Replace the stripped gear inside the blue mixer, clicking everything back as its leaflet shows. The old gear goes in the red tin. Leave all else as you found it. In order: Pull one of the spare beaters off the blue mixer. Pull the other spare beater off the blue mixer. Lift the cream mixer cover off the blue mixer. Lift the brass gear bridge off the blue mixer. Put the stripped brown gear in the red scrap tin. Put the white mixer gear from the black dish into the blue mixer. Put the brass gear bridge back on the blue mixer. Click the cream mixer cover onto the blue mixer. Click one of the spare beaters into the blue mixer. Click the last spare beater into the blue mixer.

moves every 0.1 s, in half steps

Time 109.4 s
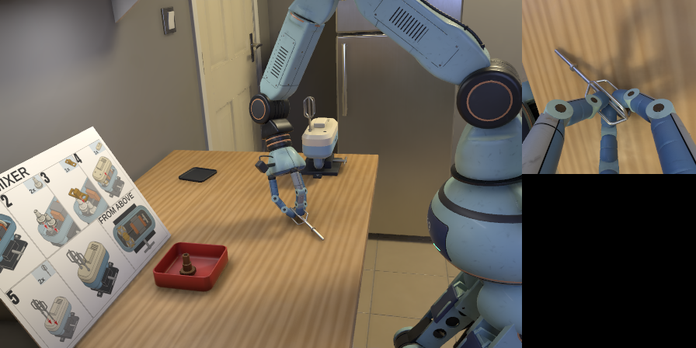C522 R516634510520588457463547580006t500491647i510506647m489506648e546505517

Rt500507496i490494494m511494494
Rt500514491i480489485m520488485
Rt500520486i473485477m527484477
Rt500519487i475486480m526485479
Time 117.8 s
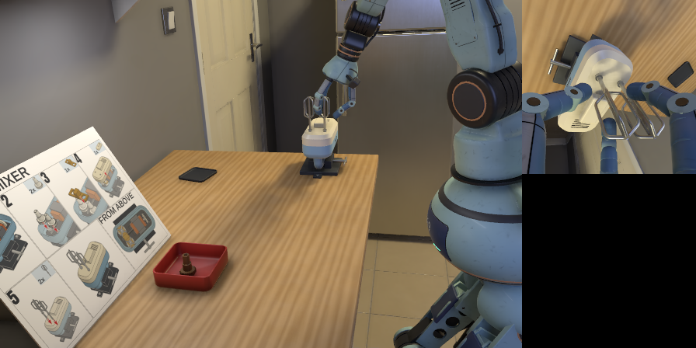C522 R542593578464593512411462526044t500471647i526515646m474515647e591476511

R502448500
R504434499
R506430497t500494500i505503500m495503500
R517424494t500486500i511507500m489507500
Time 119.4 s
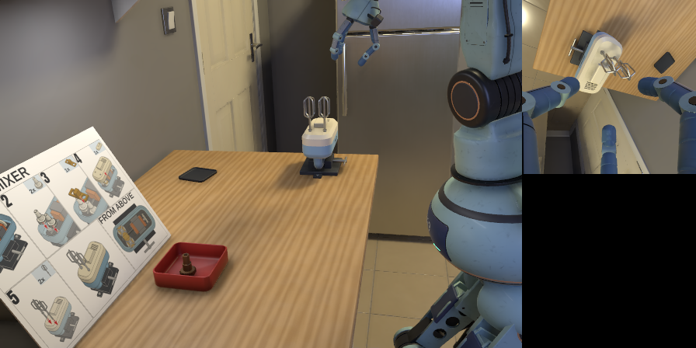C522 R554556575465593511411463527069t500457647i537522646m463521647e602473488

hold
hold
hold
hold
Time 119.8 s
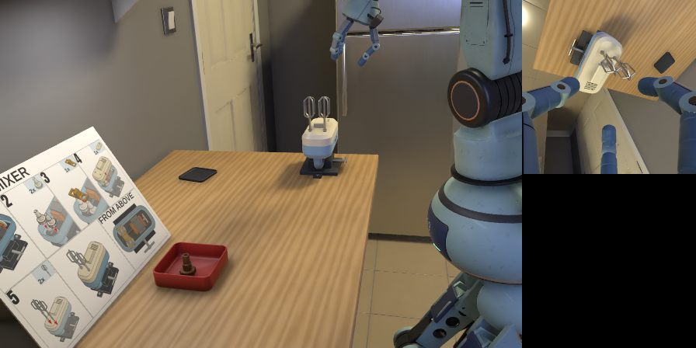C522 R554556575465593511411463527069t500457647i537522646m463521647e602473488

done
